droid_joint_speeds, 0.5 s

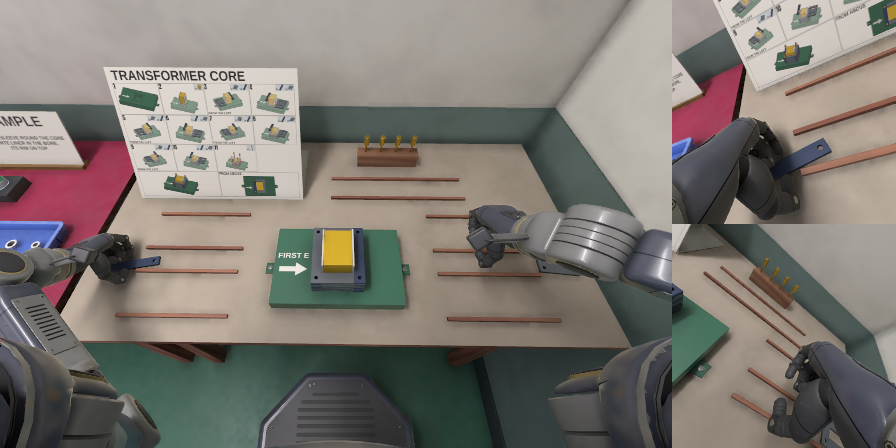R joints 85 98 -106 133 50 -51 64, 382 -270 113, 0 0 -100, 100 0 0, 16, tips 17 25 107, 17 69 107, 7 44 74, -10 40 66, -21 39 59. L joints 84 24 -36 91 43 -84 -26, 399 472 1, 3 -21 -98, -98 -19 1, 17, tips 17 -24 107, 17 -69 107, 6 -44 75, -10 -41 65, -21 -39 59. Torso joints 521. Base. Head 0 55. Camera 104 0 591, 57 0 -82, 0 -100 0

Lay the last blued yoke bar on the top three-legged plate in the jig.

[0.00, 0.00, 0.00, 0.00, 0.00, 0.00, 0.00, 0.83, 0.000, 0.000, 0.000, 0.000, 0.000, 0.000, 0.000, 0.000, 0.000, 0.000, 0.000, 0.000, 0.000, 0.000, 0.000, 0.00, -0.01, 0.00, -0.02, -0.01, 0.02, -0.02, 0.89, 0.002, -0.010, 0.000, 0.000, 0.008, 0.000, 0.000, 0.000, 0.000, 0.000, 0.000, 0.000, 0.000, 0.000, 0.000, 0.000, 0.000, 0.000, 0.000, 0.00, 0.00]
